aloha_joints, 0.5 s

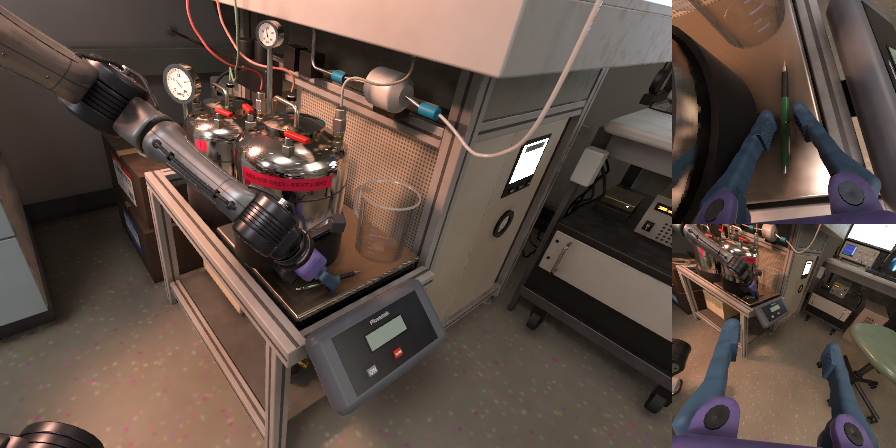R joints 13 28 -14 106 -85 63 -59, 478 -118 732, 25 94 -23, 97 -26 -1, 100. L joints 13 53 -40 92 10 -65 -93, 477 497 495, 43 46 -78, 72 -70 -1, 22. Torso joints 31. Camera 499 -32 958, -2 84 -54, 99 10 11
[0.223, 0.930, -0.699, 1.604, 0.177, -1.133, -1.620, 0.22, 0.230, 0.494, -0.243, 1.845, -1.483, 1.097, -1.023, 1.00, 0.031]

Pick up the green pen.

[0.235, 0.924, -0.705, 1.595, 0.190, -1.146, -1.638, 0.00, 0.233, 0.495, -0.244, 1.846, -1.485, 1.097, -1.020, 1.00, 0.031]
